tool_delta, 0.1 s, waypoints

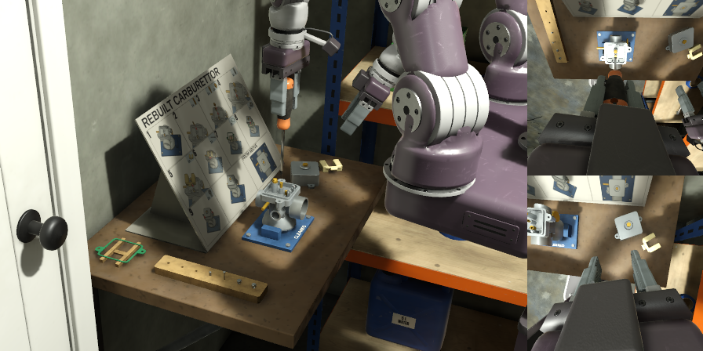R 208 676 1489, -49 87 6, 13 1 99, 51. L 56 566 1318, 0 100 -1, 55 1 84, 33. Base. Camera 852, 1 48 88, 100 -3 0

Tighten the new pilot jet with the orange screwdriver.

R500500500499500500500 L501500509500500500490 B500500500
